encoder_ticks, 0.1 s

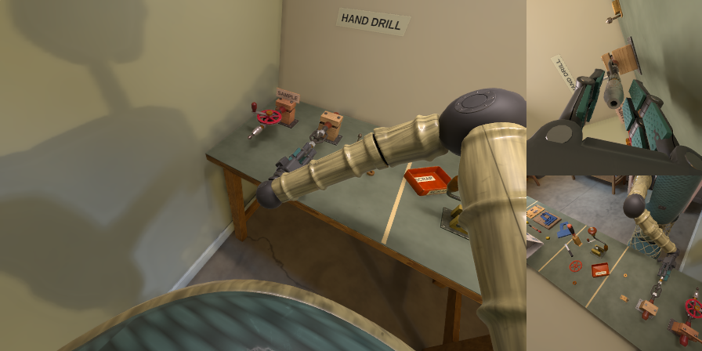R joints 102 -6 51 107 -162 -108 82, 730 189 855, 99 -11 0, 7 61 -79, 40. Torso joints 541. Base. Camera 121 37 1389, 60 32 -73, 47 -88 0
3206,1980,2632,3262,201,815,2978,40,541,0,0,2048

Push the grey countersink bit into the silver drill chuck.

3211,1974,2627,3266,209,812,2988,40,541,0,0,2048
